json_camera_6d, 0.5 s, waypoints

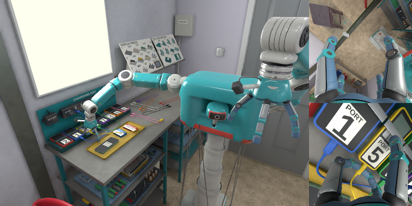R -424 204 1251, -16 83 54, 60 -35 72, 4, tips 0 -8 110, 83 0 118, 0 10 110, -83 0 118. L 268 54 474, 1 91 42, -84 -23 50, 126, tips 0 73 123, 73 0 123, 0 -73 123, -73 0 123. Base. Camera 741, -2 -91 -42
{"right": {"position": [-0.424, 0.204, 1.251], "rotation": [-0.783, -0.441, 0.438, 0.600, -0.350, 0.720], "gripper": 0.004, "thumb": [0.000, -0.008, 0.110], "index": [0.083, 0.000, 0.118], "middle": [0.000, 0.010, 0.110], "ring": [-0.083, 0.000, 0.118]}, "left": {"position": [0.268, 0.054, 0.474], "rotation": [-0.546, 0.359, -0.757, -0.837, -0.226, 0.497], "gripper": 0.126, "thumb": [0.000, 0.073, 0.123], "index": [0.073, 0.000, 0.123], "middle": [0.000, -0.073, 0.123], "ring": [-0.073, 0.000, 0.123]}, "base": [0.000, 0.000, 0.000]}

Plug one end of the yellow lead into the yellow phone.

{"right": {"position": [-0.423, 0.201, 1.248], "rotation": [-0.785, -0.430, 0.446, 0.600, -0.351, 0.719], "gripper": 0.028, "thumb": [0.000, -0.021, 0.111], "index": [0.094, 0.000, 0.111], "middle": [0.000, 0.021, 0.111], "ring": [-0.096, 0.000, 0.109]}, "left": {"position": [0.266, 0.054, 0.475], "rotation": [-0.547, 0.359, -0.757, -0.837, -0.225, 0.498], "gripper": 0.126, "thumb": [0.000, 0.073, 0.123], "index": [0.073, 0.000, 0.123], "middle": [0.000, -0.073, 0.123], "ring": [-0.073, 0.000, 0.123]}, "base": [0.000, 0.000, 0.000]}
